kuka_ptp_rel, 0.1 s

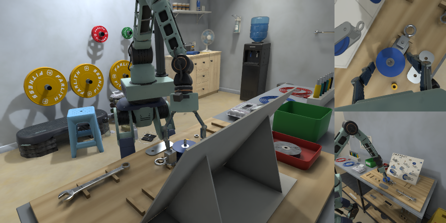R joints 2 35 10 115 -51 18 -107, 557 18 48, 32 -12 -94, -34 -94 0, 106. Torso joints 343. Base. Camera 1168 -242 424, -89 29 -35, 32 95 -4

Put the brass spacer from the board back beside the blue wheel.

PTP_REL {A1 0.58, A2 -0.68, A3 0.76, A4 0.16, A5 0.57, A6 0.62, A7 -0.67}
